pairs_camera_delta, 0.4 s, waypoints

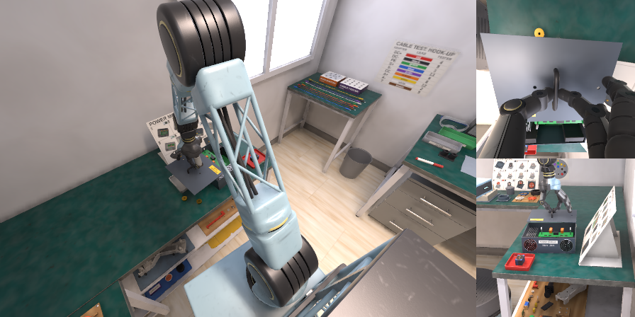R -228 31 954, -6 66 75, -72 -55 43, 3, tips 0 -14 175, 30 94 176, 0 13 177, -30 95 176. Camera 862, 0 -69 -73

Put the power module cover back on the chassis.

position x=+69 y=-55 z=+50 rotation rx=+0.5 ry=-0.4 rz=+0.3 grip=-3 thumb thumb_x=+0 thumb_y=+26 thumb_z=-14 index index_x=+0 index_y=+0 index_z=+0 middle middle_x=+0 middle_y=-38 middle_z=-23 ring ring_x=+0 ring_y=+0 ring_z=+0
